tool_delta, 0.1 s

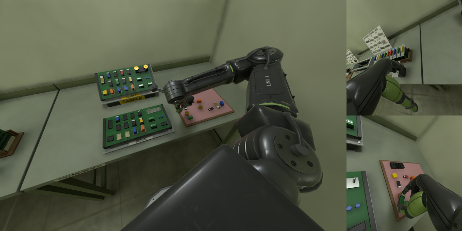R 42 449 415, 2 100 2, 44 -3 90, 16, tips 15 24 124, 16 66 125, 7 43 66, -10 40 58, -21 40 53. L -552 264 33, 1 100 0, 74 -1 -67, 96, tips 15 12 123, 21 -106 124, 4 -106 125, -13 -107 122, -28 -104 102. Base. Head -36 51. Camera 527, 0 77 63, 100 0 0

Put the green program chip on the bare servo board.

R549459498500501478485t501510498i501491498m500501498r500500499l500501499 L500501500500500500500 B500500500
